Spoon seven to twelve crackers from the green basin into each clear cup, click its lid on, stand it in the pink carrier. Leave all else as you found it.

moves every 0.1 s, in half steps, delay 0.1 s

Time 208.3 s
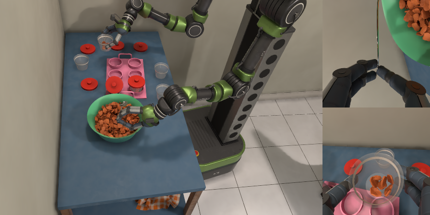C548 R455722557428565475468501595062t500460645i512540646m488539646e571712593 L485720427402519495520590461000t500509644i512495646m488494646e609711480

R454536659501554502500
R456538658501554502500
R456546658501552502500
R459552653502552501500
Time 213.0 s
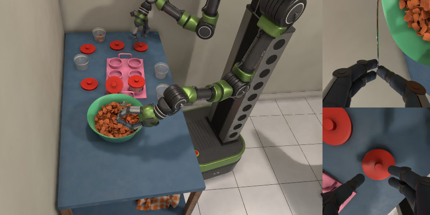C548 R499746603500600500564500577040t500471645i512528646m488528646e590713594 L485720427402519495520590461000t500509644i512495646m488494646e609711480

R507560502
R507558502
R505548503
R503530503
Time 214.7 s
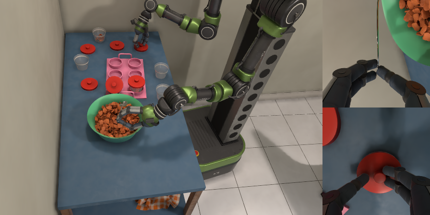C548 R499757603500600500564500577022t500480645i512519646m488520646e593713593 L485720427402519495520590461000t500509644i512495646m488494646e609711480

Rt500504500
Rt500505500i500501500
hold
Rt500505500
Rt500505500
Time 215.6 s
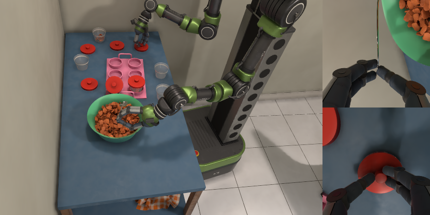C548 R499757603500600500564500577014t500490645i512520647m488523647e593713593 L485720427402519495520590461000t500509644i512495646m488494646e609711480

Rt500524485i500477491m500476491
Rt500526483i500477490m500475490
hold
Rt500525485
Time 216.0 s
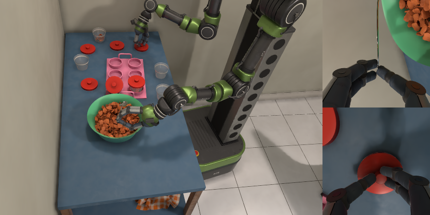C548 R499757603501600500564499577009t500492643i512515645m488521646e593713593 L485720427402519495520590461000t500509644i512495646m488494646e609711480

Ri500480491
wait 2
R502476499
R500452500501496504500
R498440501511478512500t500522487i500482492m500477491
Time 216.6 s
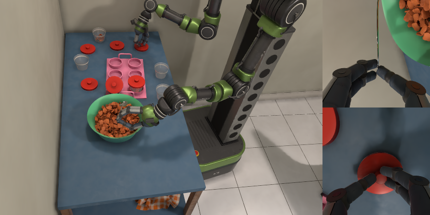C548 R500757603501600500564499577009t500492643i512515645m488521646e592713593 L485720427402519495520590461000t500509644i512495646m488494646e609711480

R496444501523460517500t500517492i500486495m500482494
R494458500532442521500t500516492i500487495
R489470499537436523500
R485480500539432523500
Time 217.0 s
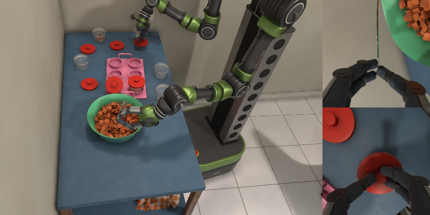C548 R498748604492599510549495587009t500492644i512515645m488521646e593713593 L485720427402519495520590461000t500509644i512495646m488494646e609711480

R484486502539432523500
R482488503539430521500
R480490503539430521500
R476490502540430519500
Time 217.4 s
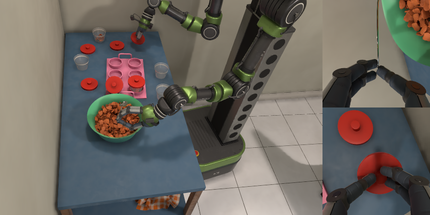C548 R495745604471593525513479597009t500492644i512515645m488521646e595713593 L485720427402519495520590461000t500509644i512495646m488494646e609711480

R474490503542430518500
R474492503541430516500
R474492503541430514500
R472492503542430512500
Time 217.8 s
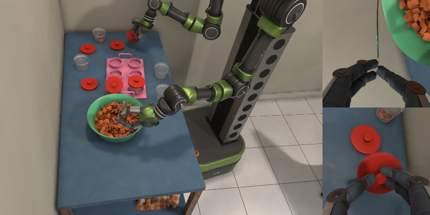C548 R490743605450582529478456587009t500492644i512515645m488521646e597713593 L485720427402519495520590461000t500509644i512495646m488494646e609711480

R470492504542430510500
R468492504543430507500
R468494504543430505500
R468492504544430503500
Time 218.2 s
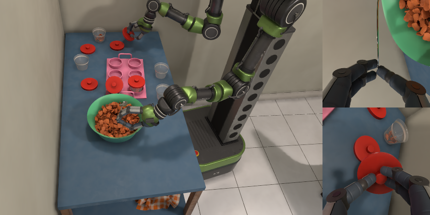C548 R484742605433570523449433554009t500492644i512515645m488521646e595713594 L485720427402519495520590461000t500509644i512495646m488494646e609711480

R468492504544430501500
R466492505543430499500
R466492503543430497500
R466492503544430495500
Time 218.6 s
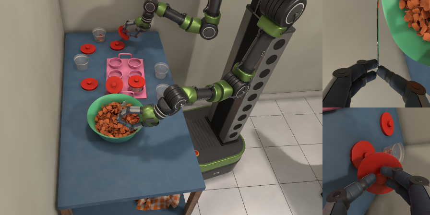C548 R479741605425565512437425517009t500492644i512515645m488521646e592713594 L485720427402519495520590461000t500509644i512495646m488494646e609711480

R466490503544430493500t500517491i500485494m500480493
R466490505545430488500t500516492i500486494m500481493
R464490505544430486500t500519490i500484493m500479492
R464490505544430485500t500521488i500482492m500477491
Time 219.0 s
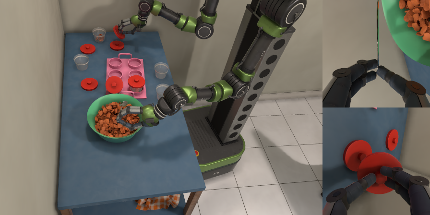C548 R472739605426567498436428471009t500492644i512515645m488521646e585713594 L485720427402519495520590461000t500509644i512495646m488494646e609711480

R464490505541432483500t500524486i500480491m500475489
R466490505540432479500
R466490503541432477500
R466490503541432475500
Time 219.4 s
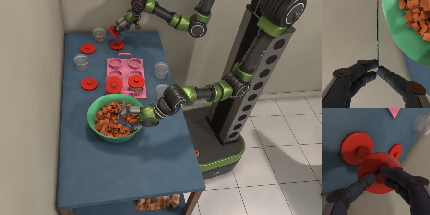C548 R466738606436575487450446432009t500492643i512515645m488520646e576713595 L485720427402519495520590461000t500509644i512495646m488494646e609711480

R466490503540432473500
R466490503540434471500
R466490503539434469500
R466490503539436467500
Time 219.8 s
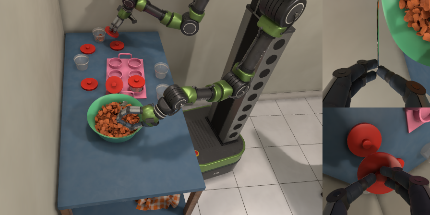C548 R460737606457589485480475405009t500492643i512515645m488520646e561709595 L485720427402519495520590461000t500509644i512495646m488494646e609711480

R468492502538436463500
R468494502536438464500
R471494501534442464500
R475496500527452470500
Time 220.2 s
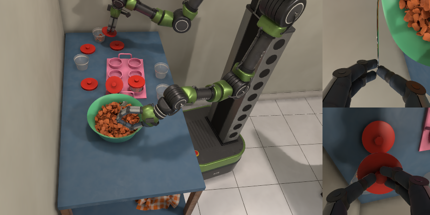C548 R455736607478597493510495401009t500492643i512515645m488520646e552706594 L485720427402519495520590461000t500509644i512495646m488494646e609711480

R484496500521464476500t500521488i500482492m500476490
R492498500513480486500t500516493i500486495m500481493
Rt500515493i500487495
hold
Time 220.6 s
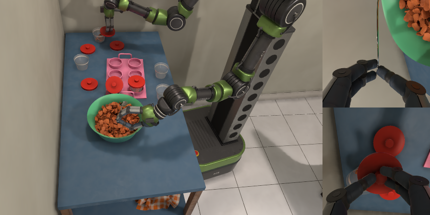C548 R451736607493600503533505406009t500492644i512515645m488520646e545703592 L485720427402519495520590461000t500509644i512495646m488494646e609711480

Rt500516492 Lt500475486m500525485
hold
hold
R490500509501500504500
R480500518504500507500
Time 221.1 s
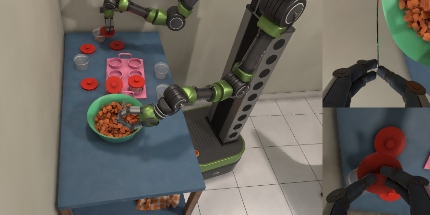C548 R451736607494600504534506406009t500491644i512515645m488520646e545703592 L485720427402519495520590461000t500509644i512495646m488495646e609711480

R464504528507500511500
R453506533507500513500
R451512533507500511500
R458516530506500509500
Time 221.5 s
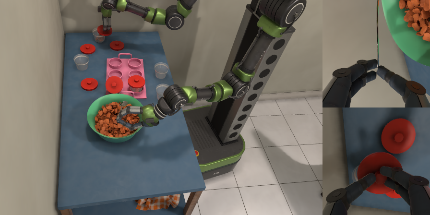C548 R446737611489599507533510406009t500491644i512515645m488520646e543702593 L485720427402519495520590461000t500509644i512495646m488495646e609711480

R474518519503500505500
R488518509
R497516503
R499510502
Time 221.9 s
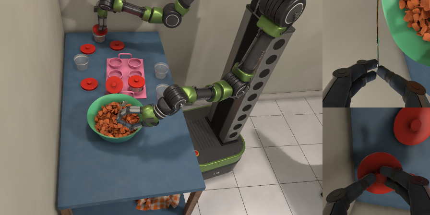C548 R440740614486599509533513407009t500491644i512515645m488520646e540700594 L485720427402519495520590461000t500509644i512495646m488495646e609711480

R497504503
R491500506
R488498509
R486498510
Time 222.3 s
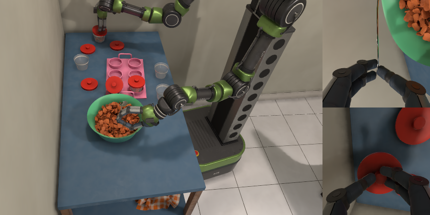C548 R439742615486599509533514407009t500491644i512515645m488520646e539699594 L485720427402519495520590461000t500509644i512495646m488495646e609711480

R490500509497500497500
R493502506494500491500
R495504505490500486500
R495506505489500482500
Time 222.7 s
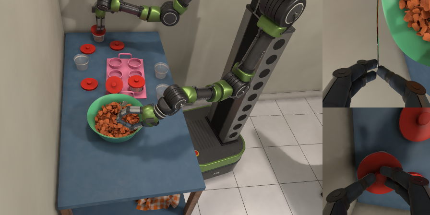C548 R437742616487599508533512406009t500491644i512515645m488520646e536698595 L485720427402519495520590461000t500509644i512495646m488495646e609711480

R497510503489500482500
R499512502490500484500
R501516502493500489500
R504520501t500519491i500485494m500479492
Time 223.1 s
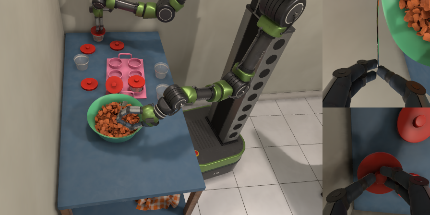C548 R436743617497600502534503406009t500491644i512515645m488520646e530693596 L485720427402519495520590461000t500509644i512495646m488495646e609711480

R504526499t500522488i500483492m500477490
R506532498t500524486i500481491m500475489
R506534498499500498500t500526483i500480491m500478491
R506538498t500526484m500478492
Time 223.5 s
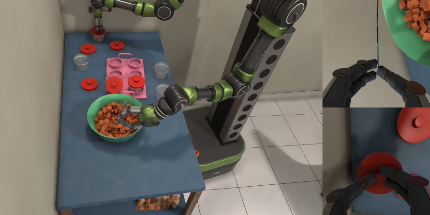C548 R436744617499600500534501406009t500491644i512514645m488520645e528692597 L486720427402519495519590461000t500509644i512495646m488495646e609711480

R506540498
hold
hold
hold
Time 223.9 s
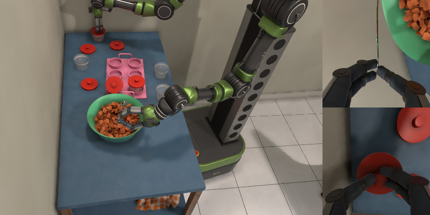C548 R436744617499600500534500406009t500491643i512514645m488520645e528691597 L486720427402519495519590462000t500509644i512495646m488495646e609711480

R504520499
R502504501
R502490501
R502476501
R502454501
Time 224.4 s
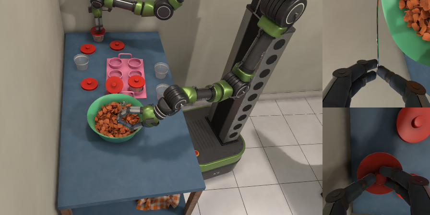C548 R435744617501600499534499406009t500491643i512514645m488520645e528692597 L485720427402519495520590461000t500509644i512495646m488495646e609711480

R507432496501498502500t500520489i500484493m500480493
R524422479501490502500t500517492i500487495m500483494
R544422455501480502500
R571438424500468500500t500518490i500485494m500481493
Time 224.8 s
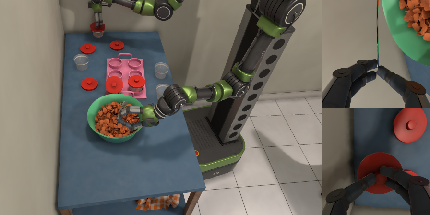C548 R436735616500600500536500407009t500492643i512515645m488521646e528692597 L485720427402519495520590461000t500509644i512495646m488495646e609711480

R594456399500460500500t500521488i500483493m500479492
R609472387499454498500t500524486i500481491m500477491
R616480381499452498500t500525485i500480491m500476490
R618486381499450498500
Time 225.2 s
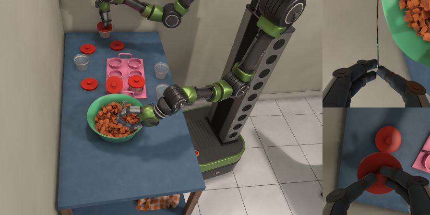C548 R450726602499600500554501416009t500492643i512515645m488521646e541701592 L485720427402519495520590461000t500509644i512495646m488495646e609711480

R620492382500448500500
R621500384500446500500
R619506384500446500500
R613512394499448498500
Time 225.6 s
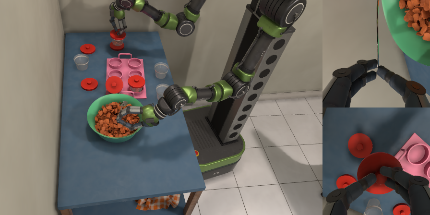C548 R470725582499600500576501436009t500492643i512515645m488521646e559708588 L485720427402519495520590461000t500509644i512495646m488495646e609711480

R601518405499452498500
R582520427499462496500
R560518445498472499500
R535510468498484499500
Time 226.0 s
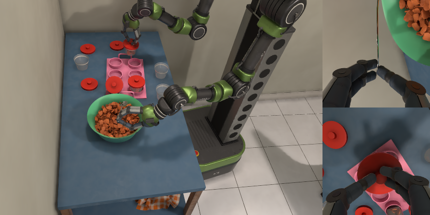C548 R487727566499600501591501459009t500492643i512515645m488521646e574712588 L485720427402519495520590461000t500509644i512495646m488495646e609711480

Rt500520489i500483493m500479492
Rt500516492i500486495m500482494
hold
hold
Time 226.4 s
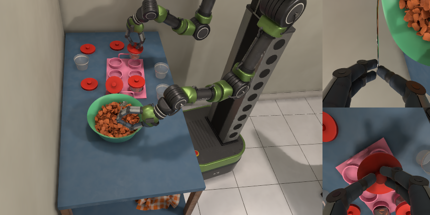C548 R492728562500600500594500466009t500492643i512515645m488521646e577713589 L485720427402519495520590461000t500509644i512495646m488495646e609711480

hold
hold
hold
hold
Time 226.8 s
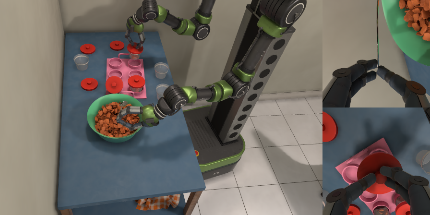C548 R492728562500600500594500466009t500492643i512515646m488521646e577713589 L485720427402519495520590461000t500509644i512495646m488495646e609711480

R502522501
R504544501
R504560501
R502562501
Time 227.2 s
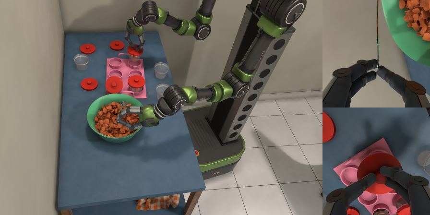C548 R492733562500600500594500466009t500492643i512515646m488521646e579713590 L485720427402519495520590461000t500509644i512495646m488495646e609711480

R502550501
R502538501t500512494i500489495m500486495
R502520499t500504499i500496499m500495499
Rt500499500i500501500m500501500
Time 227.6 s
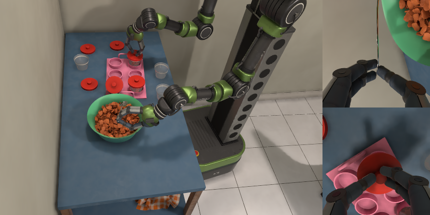C548 R492741562500600500594500466009t500491643i512515646m488521646e582713591 L485720427402519495520590461000t500509644i512495646m488495646e609711480

Rt500498500i500502500m500502500
Rt500497499i500503500m500503500
Rt500497500i500504500m500504500
Rt500486501i500510501m500509500
